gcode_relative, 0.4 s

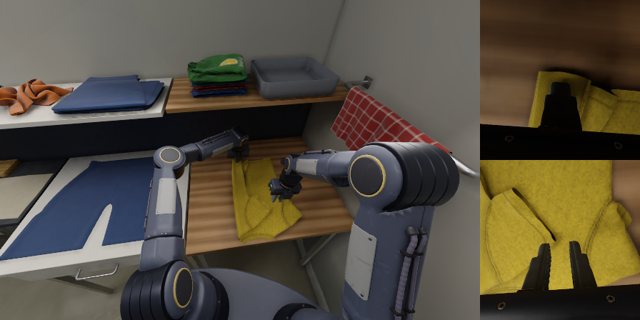R 465 -34 836, 1 15 -99, 37 -92 -14, 20. L 685 199 788, 25 11 -96, 37 -93 -1, 0. Base. Head 14 46. Camera 52 21 1469, 67 17 -72, 25 -97 0

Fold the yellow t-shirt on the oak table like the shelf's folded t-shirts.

T2 G91 G1 X0.1 Y-0.5 Z-2.1
